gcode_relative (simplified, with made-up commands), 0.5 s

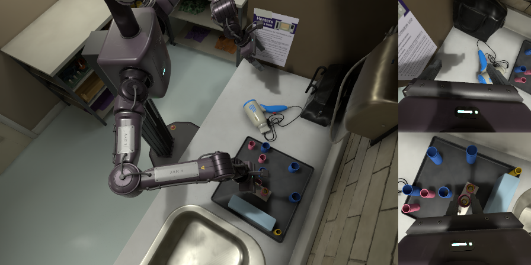R 537 -443 1010, 50 0 -86, 0 -100 0, 27. L 553 88 1151, 64 -4 -77, -6 -100 0, 110. Base. Camera 428 -661 1907, -15 44 -89, 99 8 -12

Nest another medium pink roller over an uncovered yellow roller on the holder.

T1 G91 G1 X-3.1 Y3.3 Z-10.8 A0.0 B0.0 C0.0 S23.2
T2 G91 G1 X0.3 Y-0.2 Z-0.2
